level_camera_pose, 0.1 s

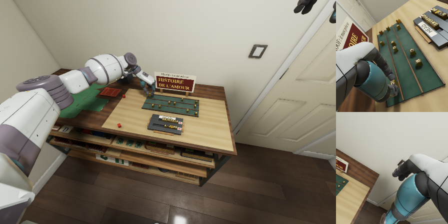R 395 43 406, 0 100 0, 20 0 98, 119, tips 21 -14 152, 30 130 154, 6 130 155. L -138 549 701, 0 100 0, -99 0 12, 2, tips 21 -42 152, 24 -75 154, 9 -54 82. Base. Head 12 47. Camera 627, 0 74 68, 100 0 0
R599511352500600500520500598119t500500500i500500500m500500500 L465637425500600500401500512002t500500500i500500500m500500500 B500500500 E500500

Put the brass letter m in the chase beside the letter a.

L470637415500600499406500535000t501491498i501509497m500500498
